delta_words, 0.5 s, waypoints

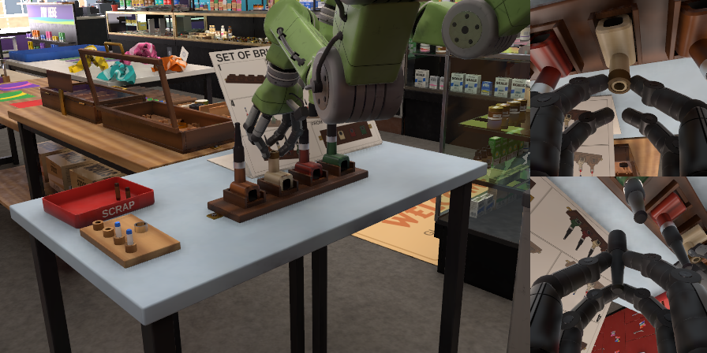R 82 217 1210, -34 94 3, -7 0 -100, 7, tips 18 -12 146, 18 11 146, -18 5 145, -18 -6 146. L -1 300 1089, -18 93 32, -88 0 -48, 17, tips 18 17 146, 18 -16 146, -18 -12 144, -18 11 144. Base. Camera 401, -1 32 95, 100 3 0

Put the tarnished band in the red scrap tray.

R close 7t500515493i498477488m500479488r500522488 L up 5 near 1 close 16t500488496i500516494m500511495r500489495 B500500500
